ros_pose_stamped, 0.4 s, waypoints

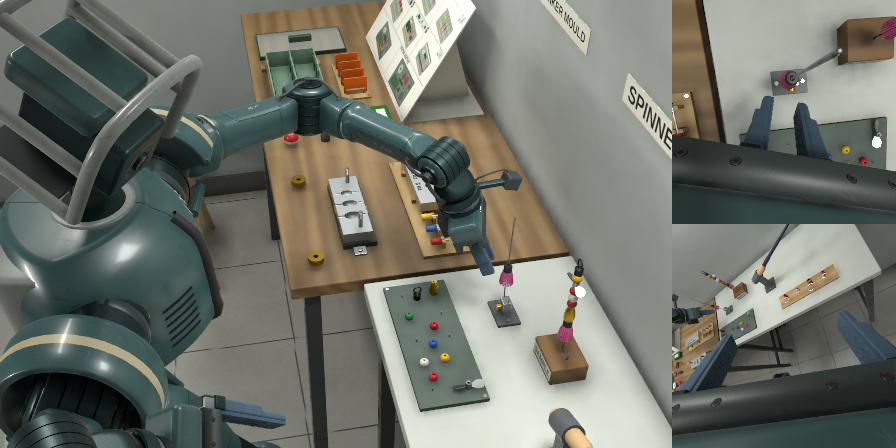R 277 -362 383, 68 35 -65, 9 -91 -40, 110. L 553 246 109, 38 -4 -92, -11 -99 0, 24. Base. Camera 366 -790 1044, -4 77 -64, 100 3 -3
right_pose: {position: {x: 0.2765, y: -0.3615, z: 0.3835}, orientation: {x: -0.906, y: 0.034, z: -0.367, w: 0.207}}
right_gripper: {position: 0.1100}
left_pose: {position: {x: 0.5529, y: 0.2458, z: 0.1087}, orientation: {x: 0.979, y: -0.053, z: 0.196, w: 0.011}}
left_gripper: {position: 0.0240}
base: {forward: 0.0000, left: 0.0000, turn_left: 0.000}

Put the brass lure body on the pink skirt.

right_pose: {position: {x: 0.2764, y: -0.3614, z: 0.3835}, orientation: {x: -0.906, y: 0.034, z: -0.367, w: 0.207}}
left_pose: {position: {x: 0.4746, y: 0.2753, z: 0.0657}, orientation: {x: 0.980, y: -0.022, z: 0.199, w: 0.003}}
base: {forward: -0.0002, left: -0.0001, turn_left: 0.000}
